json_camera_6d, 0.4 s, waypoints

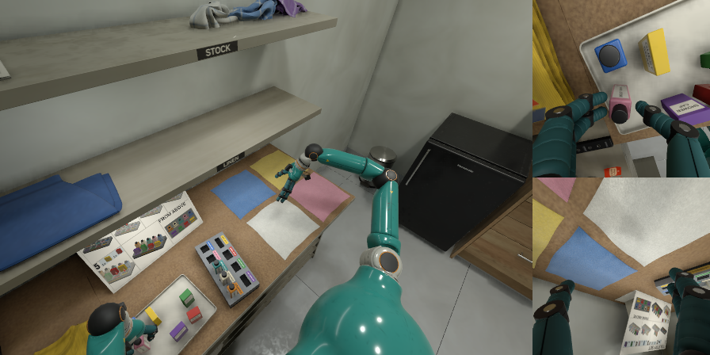R 59 43 1090, -56 62 55, 8 70 -71, 126, tips 0 -75 146, 12 74 147, -12 74 147. L -383 500 721, -4 71 70, 88 -30 36, 39, tips 0 29 146, 12 -27 147, -12 -27 147. Base. Camera 949, 5 -71 -70
{"right": {"position": [0.059, 0.043, 1.090], "rotation": [0.822, 0.360, 0.442, 0.075, 0.700, -0.710], "gripper": 0.126, "thumb": [0.000, -0.075, 0.146], "index": [0.012, 0.074, 0.147], "middle": [-0.012, 0.074, 0.147]}, "left": {"position": [-0.383, 0.500, 0.721], "rotation": [-0.464, -0.635, 0.618, 0.885, -0.298, 0.358], "gripper": 0.039, "thumb": [0.000, 0.029, 0.146], "index": [0.012, -0.027, 0.147], "middle": [-0.012, -0.027, 0.147]}, "base": [0.000, 0.000, 0.000]}

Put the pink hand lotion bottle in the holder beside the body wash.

{"right": {"position": [0.060, 0.043, 1.090], "rotation": [0.822, 0.360, 0.442, 0.075, 0.700, -0.710], "gripper": 0.126, "thumb": [0.000, -0.075, 0.146], "index": [0.012, 0.074, 0.147], "middle": [-0.012, 0.074, 0.147]}, "left": {"position": [-0.384, 0.503, 0.724], "rotation": [-0.464, -0.636, 0.617, 0.885, -0.298, 0.358], "gripper": 0.031, "thumb": [0.000, 0.023, 0.146], "index": [0.012, -0.021, 0.147], "middle": [-0.012, -0.022, 0.147]}, "base": [0.000, 0.000, 0.000]}
